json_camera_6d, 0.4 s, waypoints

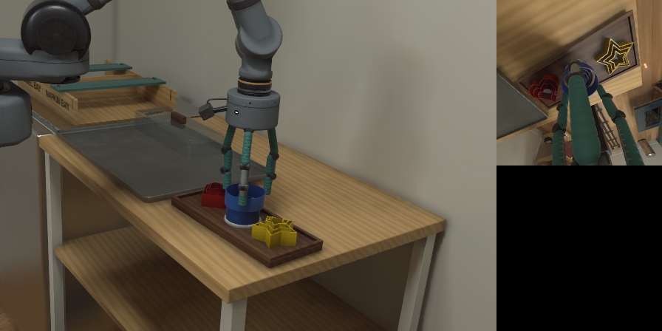R -5 49 1231, -8 94 34, 80 26 -54, 78. Camera 1397, 8 -94 -34
{"arm": {"position": [-0.005, 0.049, 1.231], "rotation": [0.596, -0.227, 0.770, 0.799, 0.264, -0.541], "gripper": 0.078}}

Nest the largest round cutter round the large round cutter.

{"arm": {"position": [-0.008, 0.077, 1.241], "rotation": [0.597, -0.226, 0.770, 0.798, 0.265, -0.541], "gripper": 0.071}}
